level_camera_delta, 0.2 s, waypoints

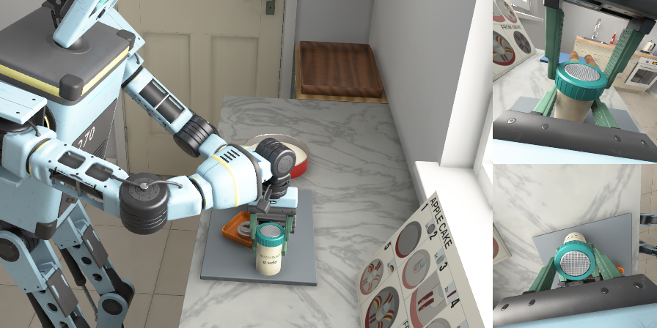R 86 926 1211, 0 100 -1, -100 0 7, 68. L 86 970 1213, -12 20 -97, -99 1 12, 58. Camera 1045, 2 52 85, 100 -3 0

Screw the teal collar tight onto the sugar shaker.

R498502501500545500490 L501500500502500501490
